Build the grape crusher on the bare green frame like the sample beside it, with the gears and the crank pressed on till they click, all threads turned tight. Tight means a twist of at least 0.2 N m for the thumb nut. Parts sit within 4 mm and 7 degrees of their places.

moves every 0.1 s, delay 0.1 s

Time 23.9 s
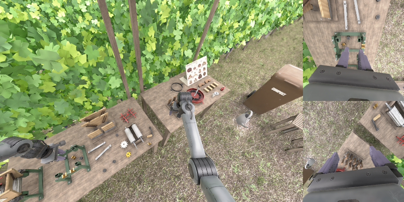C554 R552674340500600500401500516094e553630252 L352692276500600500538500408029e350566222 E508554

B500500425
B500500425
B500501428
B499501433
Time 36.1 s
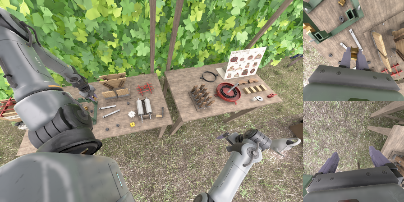C561 R616674266500600500445500584094e552630203 L378681354500600500542500591020e391540326 E557560

L448500515500474500500
L448501515500473501500
L451504514501473501500
L462514511501476500500
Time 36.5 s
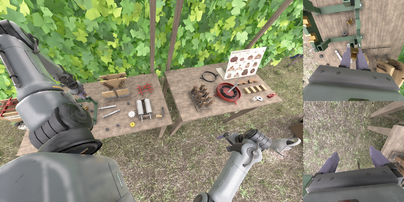C561 R616674266500600500445500584094e552630203 L358681359500600499508501600020e387547326 E557560

L476524507500480500500
L490524504500489501500
L497517502500496501500
L498508500
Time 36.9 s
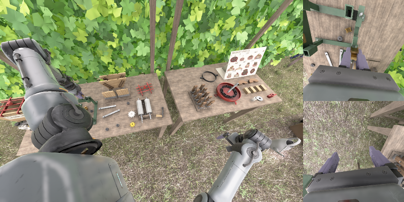C561 R616674266500600500445500584094e552630203 L346690363500600500479500598020e386561328 E557560

hold
hold
L501500500
hold
hold
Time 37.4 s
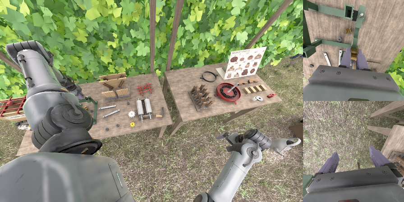C561 R616674266500600500445500584094e552630203 L346691363500600500478500598020e387563329 E557560

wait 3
L500501500
L500503500
L500505500
L500506500
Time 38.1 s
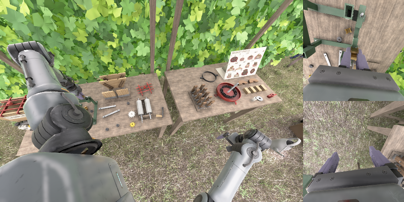C561 R616674266500600500445500584094e552630203 L346692363500600500478500598020e387564329 E557560

L500505500
L499505500501500500500
L500505500
L500506500
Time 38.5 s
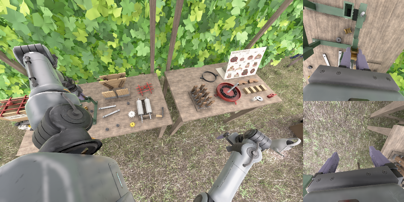C561 R616674266500600500445500584094e552630203 L346695363500600500479500598020e387566330 E557560

L500506500e507509506
L500505500
L499505500
L500506501
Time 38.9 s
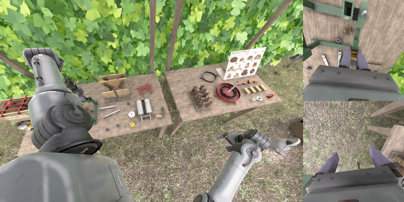C560 R615674268500600500446500584094e550629206 L346697368500600500480500598020e389570336 E557560

L500504500
hold
hold
hold
L500501500500500500510
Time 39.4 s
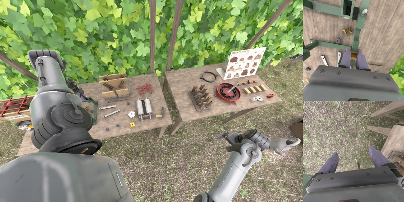C560 R615674268500600500446500584094e550629206 L346699368500600500480500598020e391572337 E557560

L500501500500500500509
hold
hold
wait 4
Re500501500 L498487498500501500500e495483497
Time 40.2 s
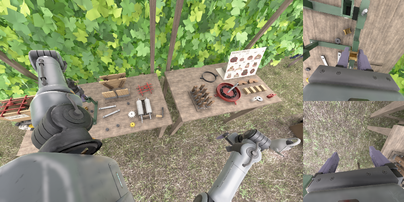C561 R615674268500600500446500584094e550629206 L346699368500600500480500598029e391573337 E557560

Re500502500 L497475494500504502500e492467494
L493475487499515506500
L492484479499525510503
L489492473500529512500
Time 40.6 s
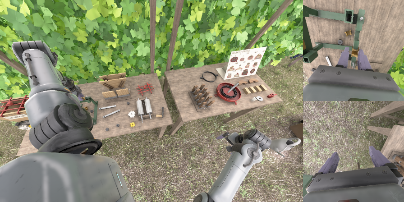C561 R616674266500600500445500584094e552630203 L344691360496600500489499599029e389562331 E557560

L488497473502530513505
L490507481504531512500
L494518490506530511500
L497527497507530510500
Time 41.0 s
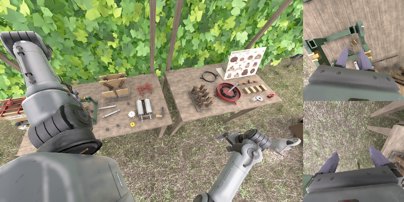C561 R616674266500600500445500584094e552630203 L340690349479597509534498594034e390556331 E557560

L498530501508530510504
L499531503509530510500
L501531504509529509500
L500529504508526508500
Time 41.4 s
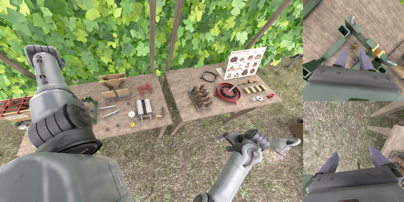C561 R616674266500600500445500584094e552630203 L339703349473591531572497569038e391572333 E557560

L499527504507521507500
L499525504504512504500
L500522503
L500512503
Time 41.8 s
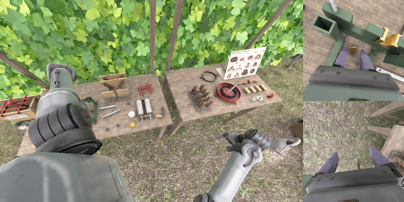C561 R616674266500600500445500584094e552630203 L339714350477585547589500545038e393590331 E557560

L500504501
hold
hold
hold
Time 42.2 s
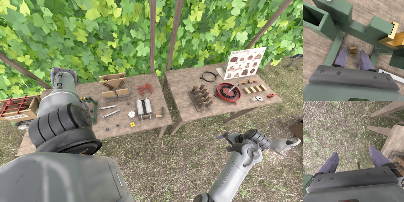C561 R616674266500600500445500584094e552630203 L339718351477585547590500544038e393594330 E557560

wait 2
L499509502
L499518504500499500500
L499520503
L499516503
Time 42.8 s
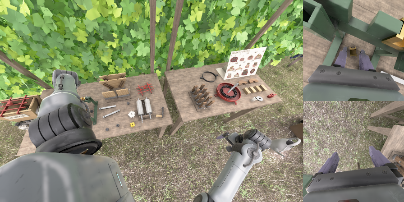C561 R616674266500600500445500584094e552630203 L338722352477585547590500544038e394598329 E557560

L499509502
hold
hold
L500500500500500500462
hold
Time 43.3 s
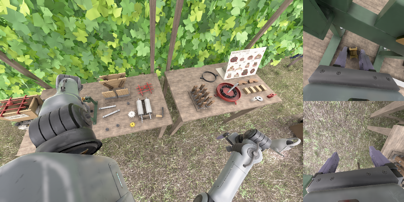C561 R616674266500600500445500584094e552630203 L338727353477585547589500545038e394602327 E557560

hold
hold
hold
hold
hold
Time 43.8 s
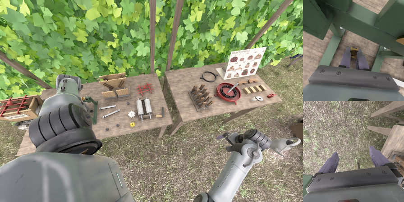C561 R616674266500600500445500584094e552630203 L338727353477585547589500545020e394602327 E557560

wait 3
L500491498
L501481497
L502476497
L503477496
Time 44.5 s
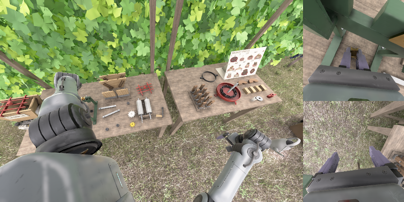C561 R616674266500600500445500584094e552630203 L338723352476585547589500545020e394598328 E557560

L503477496
L503475496
L506468496500497500500
L509461495500495500500
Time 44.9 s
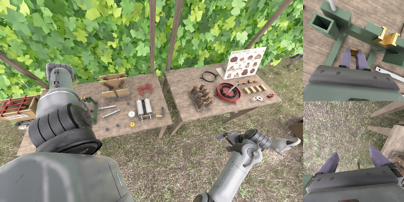C561 R616674266500600500445500584094e552630203 L339713351476585547589500545020e392587331 E557560

L513456493500493500500
L518455491500492500500
L528462487500492499500
L537472483500492499500
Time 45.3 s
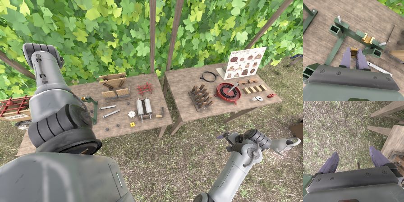C561 R616674266500600500445500584094e552630203 L344696348472585545585500552020e391564333 E557560

L544485479500492500500
L547495478500492500500
L547503478500492500500
L546509479500492500500
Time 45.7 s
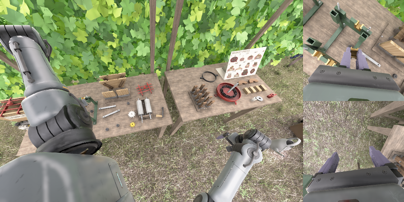C561 R616674266500600500445500584094e552630203 L364686339467585541577500563020e392550330 E557560

L544518479500492500500
L540527481500491500500
L535535484500492500500
L529540486500492500500
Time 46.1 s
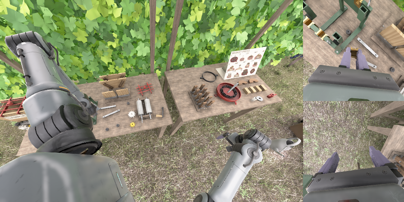C561 R616674266500600500445500584094e552630203 L383693330462585537569500573020e392560332 E557560

L525544487500492500500
L523545488500492501500
L520540490499493500500
L516532492499495500500
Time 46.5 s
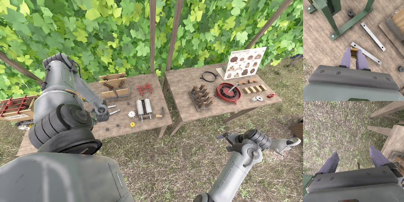C561 R616674266500600500445500584094e552630203 L395712324458585532560499580020e399584336 E557560

L508523496
L503516497500499500500
L500507499
hold
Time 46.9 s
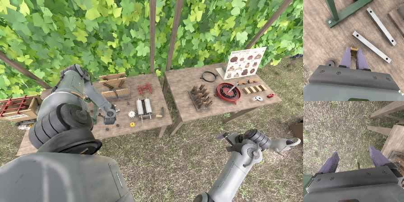C561 R616674266500600500445500584094e552630203 L399723322456585529556500583020e404596335 E557560

hold
L500500500
hold
hold
hold
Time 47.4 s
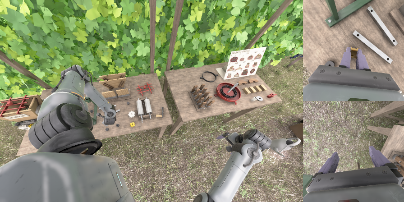C561 R616674266500600500445500584094e552630203 L399724322456585529556500583020e404597335 E557560

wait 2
L500501500
L500503500
L500504500
L500504500
L500505500
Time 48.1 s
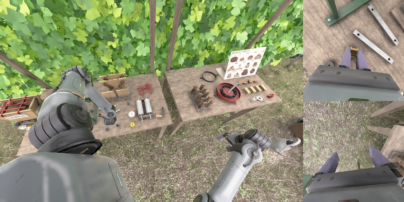C561 R616674266500600500445500584094e552630203 L399725322456585529556500583020e404598335 E557560

L500505500
L500503500
L500501500
hold
hold
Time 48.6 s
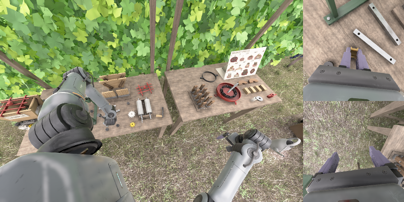C561 R616674266500600500445500584094e552630203 L399727322456585529556500583020e405599335 E557560

L500501500500500500514
hold
hold
hold
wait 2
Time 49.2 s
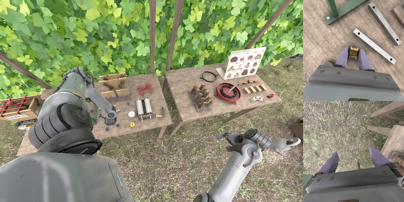C561 R616674266500600500445500584094e552630203 L399727322456585529556500583034e405599335 E557560

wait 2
L500487501
L500476500498500498504
L499481500493500490500
L499491499487500482508
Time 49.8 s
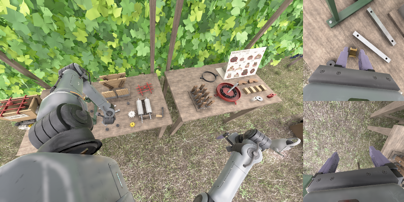C561 R616674266500600500445500584094e552630203 L399722322457586528556500583034e403594336 E557560

L500494499484500477500
L502493500483500474500
L503497500486501478500
L502504500491501486500
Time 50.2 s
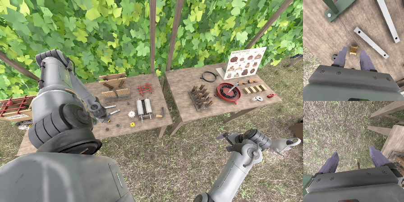C561 R616674266500600500445500584094e552630203 L399718322490599506555501583042e395576335 E557560

L501507499495500493500
hold
L500501501500500499500
L500500500
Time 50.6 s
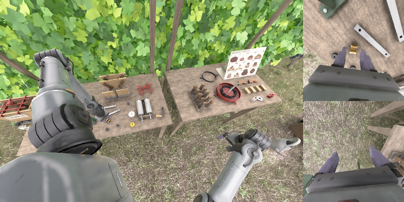C561 R616674266500600500445500584094e552630203 L400720322500600500556500583042e394575335 E557560

hold
hold
hold
L500509500
L500518499500500500489
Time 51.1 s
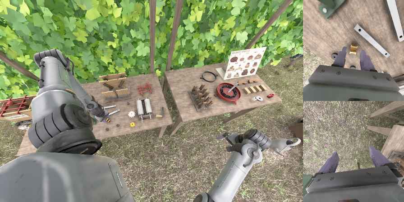C561 R616674266500600500445500584094e552630203 L400720322500600500556500583042e394575335 E557560

L501521498
L500518500
L500510501
L500503500
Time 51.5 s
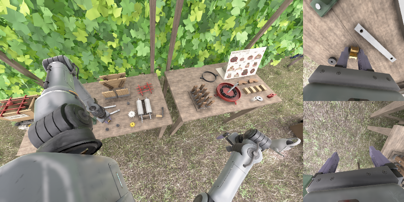C561 R616674266500600500445500584094e552630203 L400728321500600500556500583031e396583335 E557560

hold
L500500500500500500469
hold
hold
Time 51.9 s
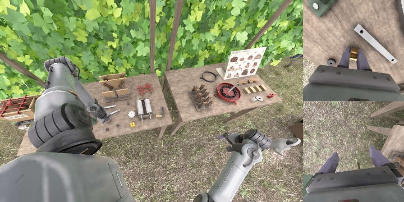C561 R616674266500600500445500584094e552630203 L400728321500600500556500583020e396584335 E557560

hold
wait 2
L497489502500504500500
L493479504500508500500
L484472509500517500500
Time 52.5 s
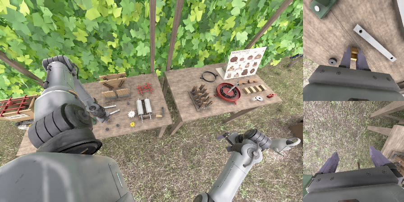C561 R616674266500600500445500584094e552630203 L399725322500600500559500581020e396582335 E557560

L477470513500526500500
L473468516500530500500
L473468516500531500500e492468494
L473468515500531500500
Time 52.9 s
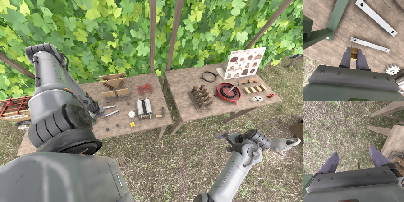C561 R616674266500600500445500584094e552630203 L391714327500600500582500557020e393569334 E557560

L474468515500530500500
L473468516500531500500
L473469516500531500500
L471471516500531500500
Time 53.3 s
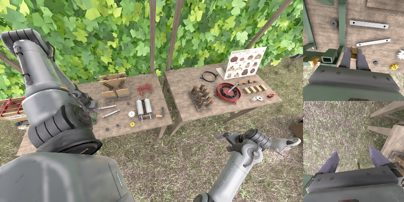C561 R616673266500600500445500584094e552630203 L378698334500600500600500508020e391555331 E557560

L471474517500531500500
L469479518500531500500
L467484519500531500500
L466489520500531500500
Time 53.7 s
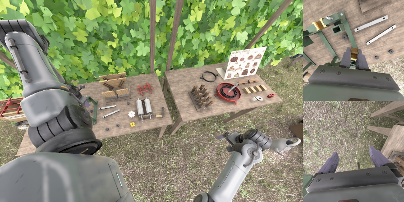C561 R616673266500600500445500584094e552630203 L364687342500600500592500461020e393547331 E557560

L465492521500530500500
L463496522500530500500
L462499522500531500500
L460500522501531500500
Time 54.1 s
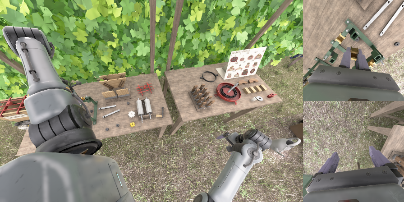C561 R616673266500600500445500584094e552630203 L348684351500600500565500424020e393553332 E557560

L462501522501530500500
L472507517500526501500
L483513511500520501500
L492515505501511500500
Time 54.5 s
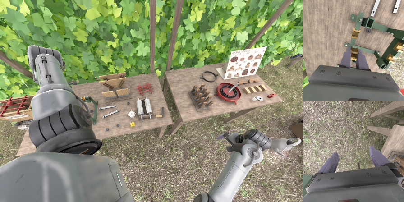C561 R616673266500600500445500584094e552630203 L335685358500600499531499405020e391570333 E557560

L497514502
L498508501
L499502501500500500500
L500499501
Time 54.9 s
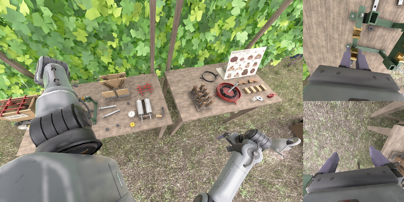C561 R616673266500600500445500584094e552630203 L333691360500600500521500402020e390581331 E557560

hold
L500500500
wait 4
L500501500
L500503500
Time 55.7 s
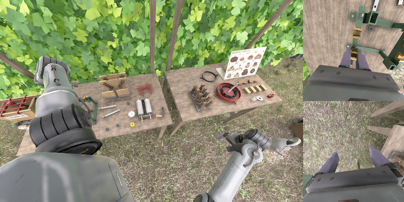C561 R616673266500600500445500584094e552630203 L333691360500600500521500402020e390581331 E557560

L500505500e497502498
L500506500
L499505500
L500506500
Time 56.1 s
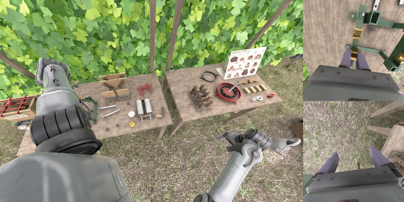C561 R616673266500600500445500584094e552630203 L333693360500600500521500402020e389583330 E557560

L500505500
L500505500
L500505500
L500506500
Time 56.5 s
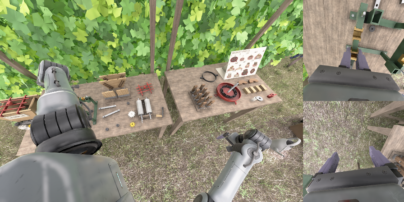C561 R616674266500600500445500584094e552630203 L333695360500600500521500402020e389585329 E557560

L500505501
L500505500
L500504500
hold
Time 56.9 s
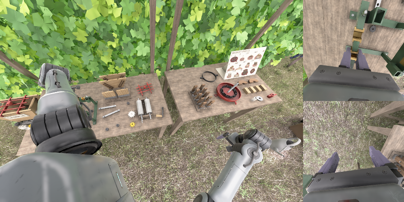C561 R616674266500600500445500584094e552630203 L333698360500600500521500402020e388588328 E557560

hold
L500501500500500500510
L500501500500500500509
hold
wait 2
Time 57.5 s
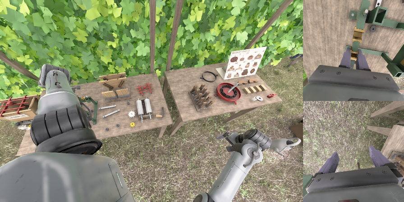C561 R616674266500600500445500584094e552630203 L332698360500600500521500402020e388588327 E557560

hold
hold
hold
L502486500
L506473501500498500503
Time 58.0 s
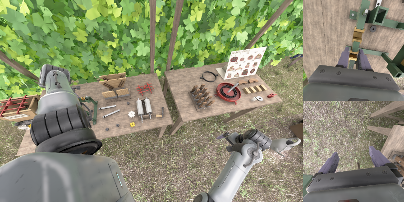C561 R616673266500600500445500584094e552630203 L333699360500600500521500402029e388589327 E557560

L516470502501494501500
L528475498500490500500
L540477496499488499506
L546478498499487500500
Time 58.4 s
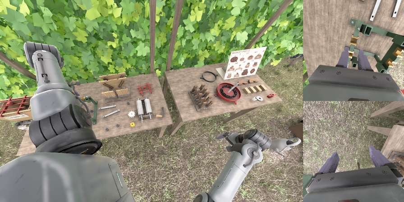C561 R616674266500600500445500584094e552630203 L342686359500600501532501405035e392567333 E557560

L551483499499486500503
L553490498499486500500
L553496497500485500503
L553499498500485500500
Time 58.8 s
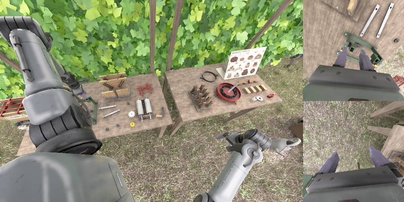C561 R616674266500600500445500584094e552630203 L364680359500600500551500414041e397546333 E557560

L553500498500486499503
L554500498500486499500
L553500498499486500503
L553500498499486500500
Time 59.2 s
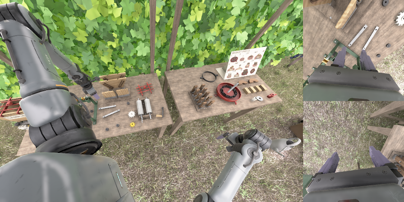C561 R616674266500600500445500584094e552630203 L388680358500600500569500427047e399539332 E557560

L554500498500486500503
L554500498500486500500
L553500498500485500503
L553500498500485500500
